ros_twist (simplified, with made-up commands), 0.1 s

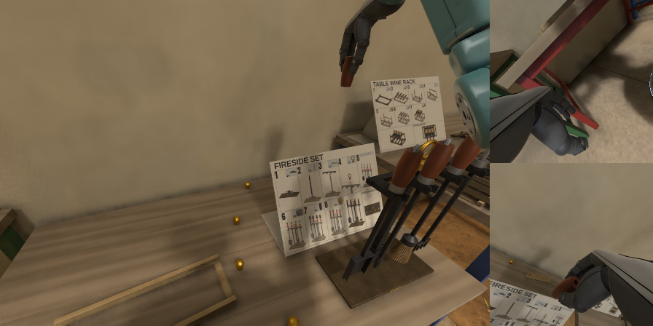R 685 -402 1149, 2 -2 -100, 96 -27 2, 20, tips 15 29 124, 21 65 125, 4 62 125. L 95 420 482, 0 -1 -100, -100 0 0, 49, tips 15 -15 124, 21 -79 126, 4 -79 125. Base. Head -15 31. Camera 244 -23 1198, 83 -23 -51, -26 -96 0

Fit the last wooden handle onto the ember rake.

right_twist: {linear: {x: 0.000, y: 0.000, z: 0.000}, angular: {x: 0.00, y: 0.00, z: 0.00}}
right_gripper: {position: 0.006}
right_thumb: {thumb_x: 0.000, thumb_y: 0.000, thumb_z: 0.000}
right_index: {index_x: 0.000, index_y: 0.000, index_z: 0.000}
right_middle: {middle_x: 0.000, middle_y: 0.000, middle_z: 0.000}
left_twist: {linear: {x: 0.000, y: 0.000, z: 0.000}, angular: {x: 0.00, y: 0.00, z: 0.00}}
left_gripper: {position: 0.049}
left_thumb: {thumb_x: 0.000, thumb_y: 0.000, thumb_z: 0.000}
left_index: {index_x: 0.000, index_y: 0.000, index_z: 0.000}
left_middle: {middle_x: 0.000, middle_y: 0.000, middle_z: 0.000}
cmd_vel: {linear: {x: -0.218, y: -0.155}, angular: {z: -0.33}}
head: {pan: 0.00, tilt: 0.00}
